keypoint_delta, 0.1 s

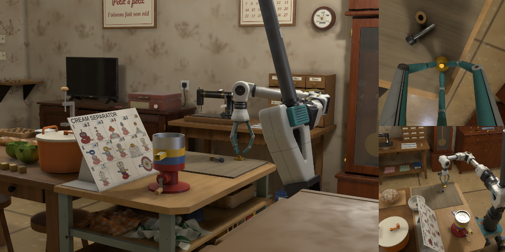R 238 479 2450, 0 100 0, 68 0 74, 29, tips 0 -21 199, 18 10 199, -18 11 198. Base. Camera 526, 0 14 99, 100 -1 0

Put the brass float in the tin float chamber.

R499516499504500505496500497t500504499i495497498m505497498 B500500500
